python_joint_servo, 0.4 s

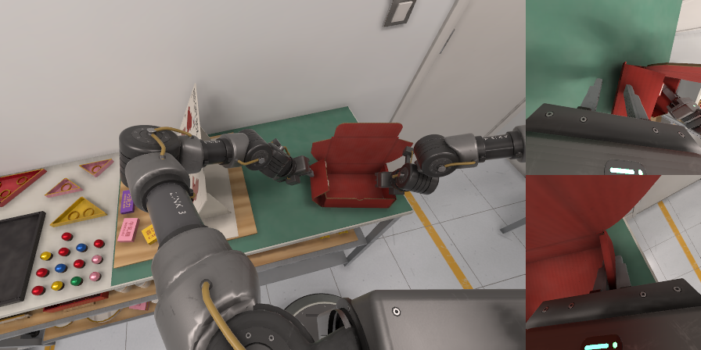R joints 76 18 -114 98 -57 -46 -14, 549 -140 20, 50 -2 -86, -3 -100 1, 9. L joints 78 37 -112 99 -26 -10 -35, 549 135 63, 28 -52 -81, -3 -85 53, 40. Torso joints 818. Base. Camera 101 247 766, 54 3 -84, 0 -100 -3
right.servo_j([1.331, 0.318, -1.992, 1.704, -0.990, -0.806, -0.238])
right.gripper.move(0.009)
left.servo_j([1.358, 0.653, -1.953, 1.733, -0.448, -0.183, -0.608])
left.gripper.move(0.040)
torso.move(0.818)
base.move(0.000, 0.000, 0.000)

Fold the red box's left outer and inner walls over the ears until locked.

right.servo_j([1.315, 0.322, -2.012, 1.691, -0.927, -0.830, -0.291])
right.gripper.move(0.006)
left.servo_j([1.285, 0.593, -1.919, 1.830, -0.314, -0.534, -0.610])
torso.move(0.817)
